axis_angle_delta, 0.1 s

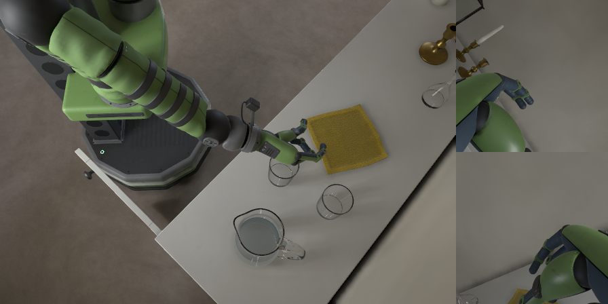R 582 -474 1009, 76 47 -45, 52 -86 -1, 38, tips 16 3 145, 15 77 144, 6 34 81. L 616 1 1010, -10 -99 7, -99 9 -13, 118, tips 15 27 141, 23 -110 144, 6 -110 144. Camera 375 -834 1775, 1 39 -92, 100 -4 -1

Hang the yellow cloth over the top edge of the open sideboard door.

right position: 3.1 1.4 -1.9; rotation: -0.23 0.53 -0.82 3.7; gripper: 3.6; thumb: 0.0 0.1 0.0; index: 0.0 0.0 0.0; middle: 0.0 0.0 0.0
left position: 0.0 0.0 0.0; rotation: -0.55 -0.67 -0.49 0.1
